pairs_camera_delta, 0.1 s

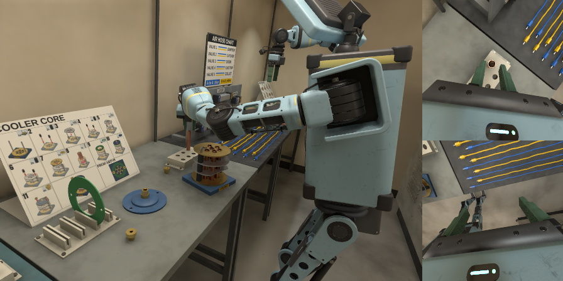R 320 -321 1296, -9 94 32, 46 -25 85, 110. L -105 -65 1196, -5 66 75, 100 9 -1, 30. Base. Camera 493, 9 -94 -32

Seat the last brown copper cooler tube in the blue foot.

L: position x=+0 y=+2 z=+3 | base forward=+0 left=+0 turn_left=+0.0
